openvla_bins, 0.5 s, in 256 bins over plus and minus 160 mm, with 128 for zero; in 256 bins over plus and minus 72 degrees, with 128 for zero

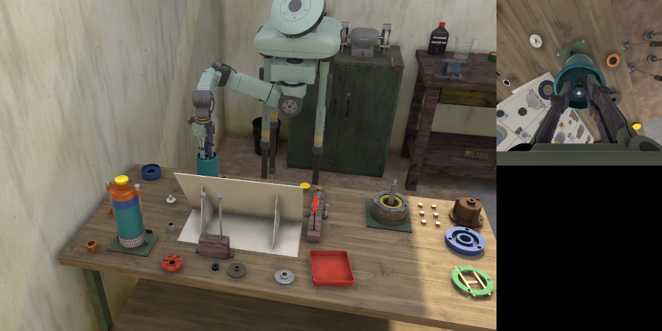R -179 -53 1836, 1 85 53, 62 -41 66, 25. Base. Camera 1142, 0 -85 -53

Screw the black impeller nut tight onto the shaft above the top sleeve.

128 129 127 128 90 104 52 128 128 128
